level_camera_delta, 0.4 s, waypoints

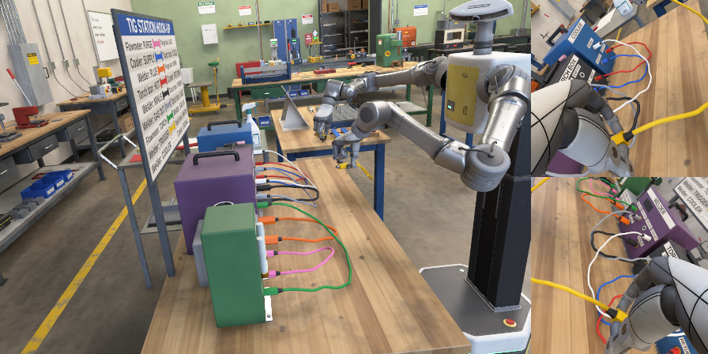R 219 467 1655, -12 99 3, -55 -4 -83, 4, tips 17 36 122, 19 65 122, 7 48 68, -11 46 60. L 238 466 1245, -11 99 -5, 60 3 -80, 4, tips 17 -37 122, 20 -64 122, 7 -48 68, -11 -47 60. Base. Camera 650, -3 36 93, 100 9 0

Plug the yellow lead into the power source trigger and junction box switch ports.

R491487430502468503496t502518493i503485493m500500500r500499500 L486487501498533503496t502481492i501516493m500500500r500501500 B499500500
